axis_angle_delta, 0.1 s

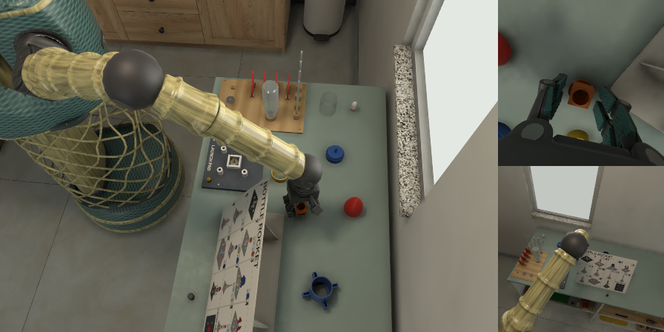R 738 -623 34, -1 0 -100, -100 -3 1, 58. Base. Camera 577 -1101 1236, 2 47 -88, 99 -16 -6

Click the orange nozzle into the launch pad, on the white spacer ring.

position: 0.0 -0.1 0.0; gripper: 2.4
base: 0.0 0.0 0.0
